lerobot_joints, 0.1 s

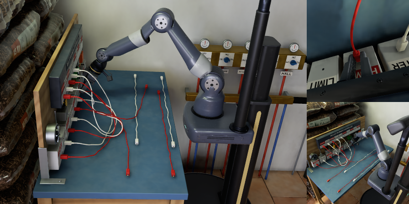R joints 13 50 72 15 30 -25, 687 -115 62, 50 2 -87, -2 100 1, 13. Torso joints 484. Base. Camera 448 1558 900, -7 -88 -47, -100 4 6
{"j1.pos": 12.9, "j2.pos": 49.8, "j3.pos": 71.8, "j4.pos": 14.7, "j5.pos": 30.1, "j6.pos": -24.7, "grip.pos": 12, "t1.pos": 484.3, "forward.pos": 0.0, "left.pos": 0.0, "turn_left.pos": 0.0}

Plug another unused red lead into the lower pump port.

{"j1.pos": 12.8, "j2.pos": 50.8, "j3.pos": 70.2, "j4.pos": 15.4, "j5.pos": 28.9, "j6.pos": -25.2, "grip.pos": 0, "t1.pos": 484.3, "forward.pos": 0.0, "left.pos": 0.0, "turn_left.pos": 0.0}
